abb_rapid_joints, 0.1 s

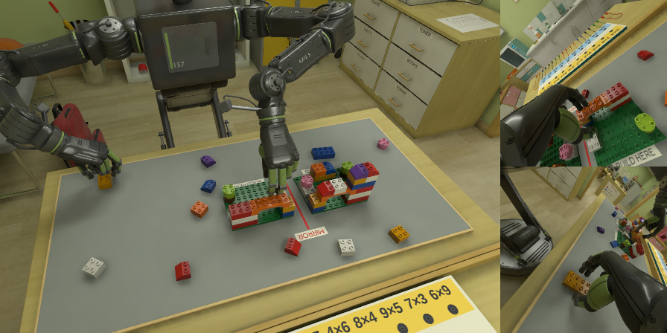R joints 66 80 -67 106 120 -76 -69, 369 -320 45, 0 -1 -100, 0 100 -1, 44, tips 15 18 124, 24 76 125, 7 76 125, -10 40 66, -22 39 60. L joints 108 28 -109 93 67 -61 73, 587 82 109, 5 -3 -100, -100 3 -5, 41, tips 15 -19 125, 24 -75 125, 6 -75 125, -10 -40 66, -21 -39 59. Torso joints 306. Base. Camera 1051 -123 673, -66 22 -71, 31 95 1
T_ROB_R: MoveAbsJ [66.4,80.1,-67.4,106.3,119.7,-75.5,-69.1], vmax, fine, tool0;
T_ROB_R: g_MoveTo 43.6;
T_ROB_R: Set_thumb [15.1,17.6,124.3];
T_ROB_R: Set_index [23.7,76.2,125.5];
T_ROB_R: Set_middle [6.5,76.2,125.4];
T_ROB_R: Set_ring [-9.6,40.3,65.9];
T_ROB_R: Set_little [-21.5,39.1,59.6];
T_ROB_L: MoveAbsJ [107.9,28.1,-108.5,93.4,67.3,-61.5,73.4], vmax, fine, tool0;
T_ROB_L: g_MoveTo 40.8;
T_ROB_L: Set_thumb [14.6,-18.9,124.8];
T_ROB_L: Set_index [23.7,-74.9,124.9];
T_ROB_L: Set_middle [6.3,-74.6,124.9];
T_ROB_L: Set_ring [-9.7,-40.2,65.9];
T_ROB_L: Set_little [-21.4,-39.0,59.4];
Set_torso [305.7];
Set_base [0.0,0.0,0.0];

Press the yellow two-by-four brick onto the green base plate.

T_ROB_R: MoveAbsJ [65.3,80.1,-68.0,106.3,119.3,-74.2,-69.9], vmax, fine, tool0;
T_ROB_R: g_MoveTo 38.8;
T_ROB_R: Set_thumb [15.0,20.7,123.8];
T_ROB_R: Set_index [23.7,73.5,124.9];
T_ROB_R: Set_middle [6.5,74.1,125.0];
T_ROB_R: Set_ring [-9.6,40.3,66.0];
T_ROB_R: Set_little [-21.4,38.4,59.6];
T_ROB_L: MoveAbsJ [110.5,35.4,-109.7,100.1,68.4,-60.9,70.6], vmax, fine, tool0;
T_ROB_L: g_MoveTo 45.2;
T_ROB_L: Set_thumb [14.6,-15.9,123.8];
T_ROB_L: Set_index [23.7,-77.4,124.9];
T_ROB_L: Set_middle [6.3,-77.6,124.9];
T_ROB_L: Set_ring [-9.8,-40.1,65.8];
T_ROB_L: Set_little [-21.6,-39.2,58.8];
